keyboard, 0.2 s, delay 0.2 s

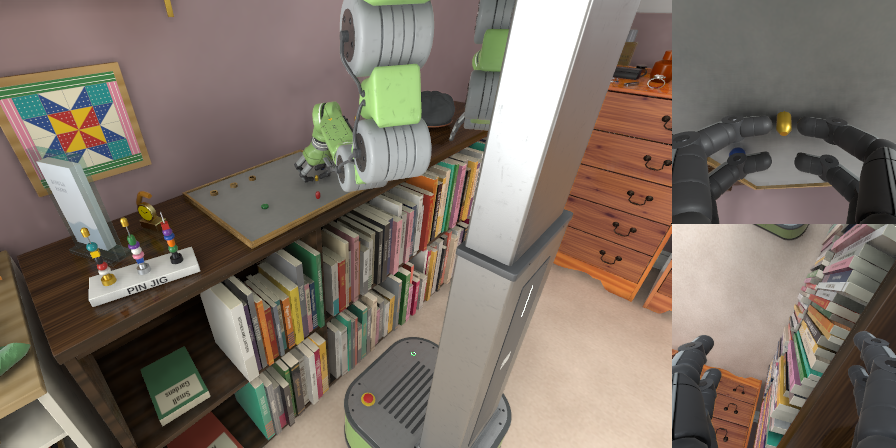R 470 464 1227, 0 100 0, -93 0 37, 126, tips 18 -74 147, 18 74 147, -18 74 147, -18 -74 147. L -89 529 1095, -23 88 40, -87 0 -49, 20, tips 18 18 131, 18 -18 130, -18 -18 130, -18 18 130. Base. Camera 549, -2 55 83, 100 3 0

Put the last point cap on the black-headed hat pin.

L> x13 thumb 0 -2 0 index 0 3 0 middle 0 3 0 ring 0 -2 0
